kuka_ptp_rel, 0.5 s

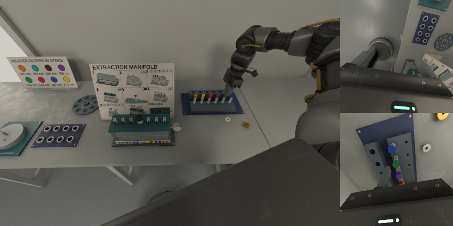R joints 106 57 -124 82 -71 11 44, 518 -531 113, 0 0 -100, -94 34 0, 32. L joints 156 48 -139 112 -83 38 -156, 420 420 380, -1 0 -100, 92 -39 0, 110. Torso joints 773. Base. Head -21 52. Camera 120 -26 622, 57 -22 -79, -36 -93 0

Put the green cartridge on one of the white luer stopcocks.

R: PTP_REL {A1 -3.76, A2 -0.09, A3 0.33, A4 -1.19, A5 3.32, A6 -0.78, A7 -0.33}
L: PTP_REL {A1 0.01, A2 0.05, A3 -0.05, A4 -0.03, A5 -0.02, A6 -0.02, A7 -0.09}
